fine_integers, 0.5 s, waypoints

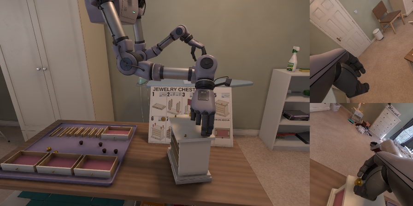R 478 -407 1033, 0 1 -100, -2 -100 -1, 22, tips 16 28 124, 22 65 125, 5 66 125, -12 42 58, -28 39 52. L 447 300 1191, 10 6 -99, -99 8 -10, 25, tips 15 -27 124, 22 -67 125, 5 -66 125, -13 -67 122, -32 -68 110. Base. Camera 429 -957 1329, -21 91 -35, 97 22 -2
47816,-40671,103255,-31353,345,32,2224,1573,2819,12385,2209,6510,12485,500,6576,12531,-1163,4180,5791,-2751,3914,5198,44712,29961,119113,-20549,22148,-373,2469,1537,-2693,12419,2224,-6683,12524,500,-6641,12516,-1252,-6663,12186,-3238,-6767,10968,0,0,0

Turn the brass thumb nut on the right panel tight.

47718,-40595,103319,-27347,-15484,-34,2468,1472,2720,12386,2209,6710,12485,500,6763,12538,-1151,4003,6525,-2735,3759,5907,44659,29956,119099,-20546,22138,-370,2563,1530,-2696,12419,2240,-6710,12582,500,-6625,12492,-1278,-6656,12189,-3236,-6782,10970,-42,10,-2
